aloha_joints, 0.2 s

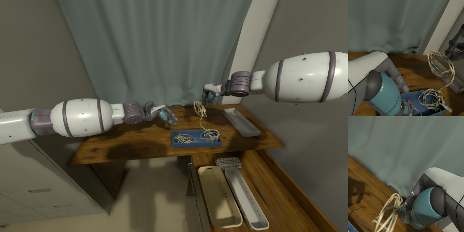R joints 137 51 -128 109 -128 30 -114, 795 -187 402, 28 12 -95, 90 32 31, 0, tips 19 49 153, 25 62 154, 9 56 79. L joints 103 50 -99 111 57 -23 94, 711 -4 329, -6 -76 -64, -100 8 0, 8, tips 21 -38 153, 24 -79 155, 9 -54 93. Torso joints 518. Base. Head 0 36. Camera 175 0 748, 81 0 -58, 0 -100 0
[1.800, 0.873, -1.725, 1.940, 0.989, -0.407, 1.638, 0.06, 0.021, -0.038, 0.153, 0.024, -0.079, 0.155, 0.009, -0.054, 0.093, 2.393, 0.890, -2.234, 1.895, -2.229, 0.529, -1.996, 0.00, 0.019, 0.049, 0.153, 0.025, 0.062, 0.154, 0.009, 0.056, 0.079, 0.518, 0.000, 0.000, 0.000, 0.002, 0.620]

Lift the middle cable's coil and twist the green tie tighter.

[1.789, 0.870, -1.729, 1.934, 0.986, -0.400, 1.638, 0.06, 0.022, -0.038, 0.153, 0.024, -0.079, 0.155, 0.009, -0.054, 0.093, 2.330, 0.866, -2.147, 1.898, -2.237, 0.715, -1.920, 0.00, 0.025, 0.081, 0.140, 0.031, 0.036, 0.141, 0.009, 0.056, 0.079, 0.522, 0.000, 0.000, 0.000, 0.002, 0.620]
